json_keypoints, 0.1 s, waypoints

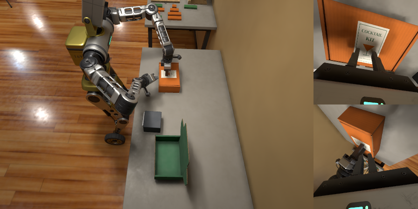R 380 -51 144, 51 68 -53, -71 -1 -70, 13. L 461 58 91, 1 0 -100, 2 -100 0, 36. Base. Camera 402 -887 1117, 0 54 -84, 100 3 1
{"right": {"points": [319.1, -132.8, 207.9, 392.1, -51.2, 156.1, 368.6, -51.7, 132.8]}, "left": {"points": [459.9, 57.8, 211.4, 461.6, 30.1, 91.2, 460.6, 86.4, 91.5]}, "base": [0.0, 0.0, 0.000]}

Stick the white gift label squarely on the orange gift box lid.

{"right": {"points": [319.1, -132.7, 207.9, 392.1, -51.1, 156.2, 368.6, -51.6, 132.8]}, "left": {"points": [459.2, 58.8, 207.7, 461.3, 30.4, 87.8, 460.4, 86.7, 87.6]}}
